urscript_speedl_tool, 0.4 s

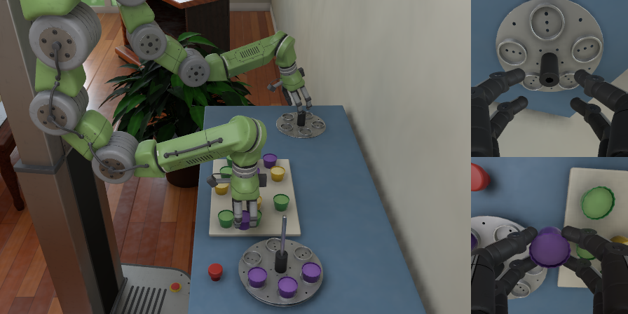R 22 822 894, 0 100 1, -8 -1 100, 25, tips 18 -20 146, 18 21 146, -18 21 146, -18 -20 146. L 228 828 1498, 31 94 13, -38 0 92, 54, tips 19 35 147, 18 -35 147, -18 -34 147, -18 34 147. Base. Camera 919, 0 58 82, 100 0 0

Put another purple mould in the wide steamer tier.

speedl(in_tool([-0.034, -0.158, 0.027, 0.00, 0.00, -0.11]), a=5) # right
rq_move(233) # right
set_thumb([0.000, 0.000, 0.000]) # right
set_index([0.000, 0.000, 0.000]) # right
set_middle([0.000, 0.000, 0.000]) # right
set_ring([0.000, 0.000, 0.000]) # right
speedl(in_tool([0.000, 0.000, 0.000, 0.00, 0.00, 0.00]), a=5) # left
rq_move(147) # left
set_thumb([0.000, 0.000, 0.000]) # left
set_index([0.000, 0.000, 0.000]) # left
set_middle([0.000, 0.000, 0.000]) # left
set_ring([0.000, 0.000, 0.000]) # left
set_base([0.000, 0.000, 0.000])
